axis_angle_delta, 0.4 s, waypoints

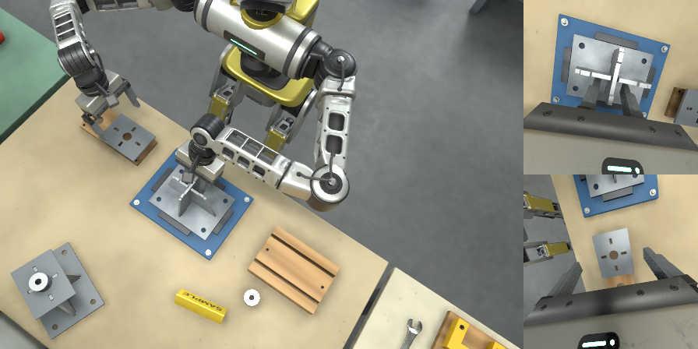R 391 -193 1000, 1 30 -95, 100 -2 0, 110. L 421 59 954, 33 -1 -94, -3 -100 0, 36. Base. Camera 692 328 1981, -36 -13 -93, -53 84 9

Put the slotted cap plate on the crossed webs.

right position: 0.0 0.0 0.0
left position: -1.6 0.2 4.9
base: 0.0 0.0 0.0
